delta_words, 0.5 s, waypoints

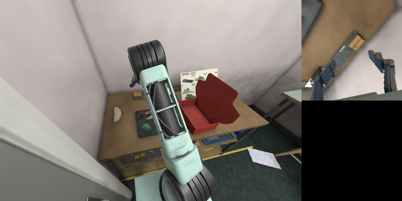R -95 520 730, -8 85 52, -89 -29 34, 103. Base. Head -13 43. Camera 1526, 0 68 73, 100 0 0

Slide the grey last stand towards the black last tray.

R left 51 down 109 away 99 tipaway 6 ccw 30 tipright 17
